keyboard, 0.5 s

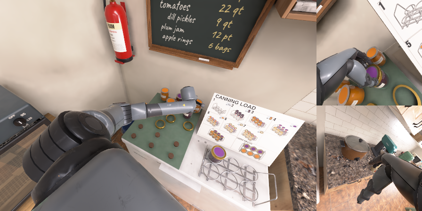R 627 298 -110, 2 100 1, 97 -3 25, 96, tips 17 -13 122, 29 106 123, 6 107 125, -18 107 121. L 223 620 546, 0 100 1, -51 1 -86, 47, tips 21 -15 124, 26 -79 125, 6 -77 124, -13 -40 67. Base. Camera 741, 0 75 67, 100 0 0

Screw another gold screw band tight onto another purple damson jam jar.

L> d1 r27 z6 thumb -3 1 -1 middle 0 -2 0
